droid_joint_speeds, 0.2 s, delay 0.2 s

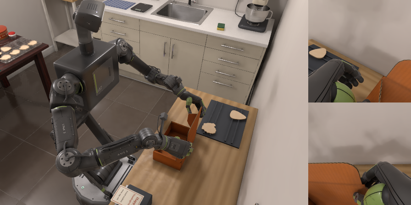R joints 64 47 -63 100 62 -42 74, 584 -100 178, 8 74 -67, 99 -11 0, 0, tips 15 42 122, 20 55 125, 4 56 125, -13 57 122, -28 54 110. L joints 29 31 -32 116 14 -63 101, 569 114 158, 49 -69 -53, -82 -58 0, 36, tips 16 -21 124, 21 -72 125, 4 -72 125, -13 -73 122, -27 -75 110. Torso joints 444. Base. Camera 724 -776 1012, -30 68 -66, 90 43 3

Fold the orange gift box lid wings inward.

[0.01, 0.00, -0.01, -0.02, 0.09, 0.02, -0.10, 1.00, 0.000, 0.000, 0.000, 0.000, 0.000, 0.000, 0.000, 0.000, 0.000, 0.000, 0.000, 0.000, 0.000, 0.000, 0.000, 0.31, 0.29, -0.24, -0.41, 1.17, 0.67, -0.80, 0.55, 0.000, 0.000, 0.000, 0.000, 0.000, 0.000, 0.000, 0.000, 0.000, 0.000, 0.000, 0.000, 0.000, 0.000, 0.000, -0.001, 0.000, 0.000, 0.00]
